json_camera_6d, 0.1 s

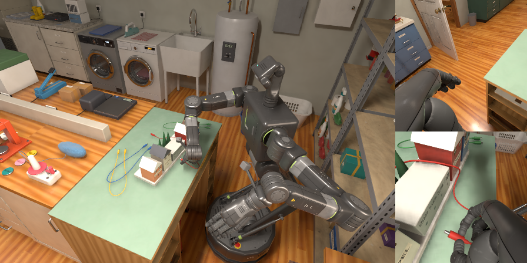R -78 173 1315, -51 62 60, 48 -36 80, 1, tips 19 35 107, 20 55 108, 7 45 63, -11 43 55, -22 42 51. L 84 292 807, -27 51 82, 78 -38 49, 96, tips 15 12 123, 21 -106 124, 4 -106 125, -13 -107 122, -28 -104 102. Base. Camera 1865, 2 -78 -63
{"right": {"position": [-0.078, 0.173, 1.315], "rotation": [-0.708, -0.697, 0.111, 0.484, -0.365, 0.795], "gripper": 0.001, "thumb": [0.019, 0.035, 0.107], "index": [0.020, 0.055, 0.108], "middle": [0.007, 0.045, 0.063], "ring": [-0.011, 0.043, 0.055], "little": [-0.022, 0.042, 0.051]}, "left": {"position": [0.084, 0.292, 0.807], "rotation": [-0.558, -0.776, 0.293, 0.783, -0.377, 0.495], "gripper": 0.096, "thumb": [0.015, 0.012, 0.123], "index": [0.021, -0.106, 0.124], "middle": [0.004, -0.106, 0.125], "ring": [-0.013, -0.107, 0.122], "little": [-0.028, -0.104, 0.102]}, "base": [0.000, 0.000, 0.000]}

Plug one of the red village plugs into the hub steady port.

{"right": {"position": [-0.078, 0.174, 1.316], "rotation": [-0.708, -0.697, 0.111, 0.484, -0.365, 0.795], "gripper": 0.000, "thumb": [0.020, 0.044, 0.102], "index": [0.021, 0.045, 0.101], "middle": [0.007, 0.045, 0.062], "ring": [-0.011, 0.043, 0.055], "little": [-0.021, 0.042, 0.051]}, "left": {"position": [0.084, 0.292, 0.807], "rotation": [-0.559, -0.776, 0.293, 0.783, -0.377, 0.494], "gripper": 0.096, "thumb": [0.015, 0.012, 0.123], "index": [0.021, -0.106, 0.124], "middle": [0.004, -0.106, 0.125], "ring": [-0.013, -0.107, 0.122], "little": [-0.028, -0.104, 0.102]}, "base": [0.000, 0.000, 0.000]}
